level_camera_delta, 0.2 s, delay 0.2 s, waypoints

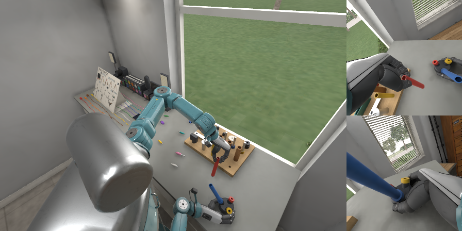R 199 845 306, 77 36 53, 57 -1 -82, 60, tips 15 10 125, 23 84 125, 6 85 125. L 176 688 460, -17 96 -22, -98 -20 -8, 9, tips 15 -33 124, 23 -56 125, 7 -58 126. Base. Camera 863, -4 65 76, 100 6 0

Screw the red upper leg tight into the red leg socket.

R500500500500496500485t503532494i499483498m500482497 L496498473497458510491t500486496i499506498m499508497 B500500500
